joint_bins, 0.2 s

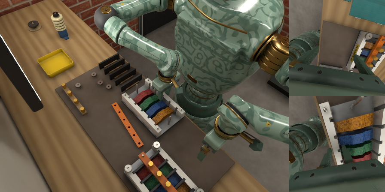R joints 102 13 -101 122 -125 97 -10, 337 -7 869, 0 0 -100, 100 -1 0, 32. L joints 108 68 -91 128 133 -113 8, 403 282 956, 0 0 -100, 100 -1 0, 110. Torso joints 252. Base. Camera 737 325 1597, -37 -43 -82, -76 65 1

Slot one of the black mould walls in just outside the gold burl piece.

132 129 132 129 132 131 128 74 128 128 128 128 128 128 128 255 128 128 128 128
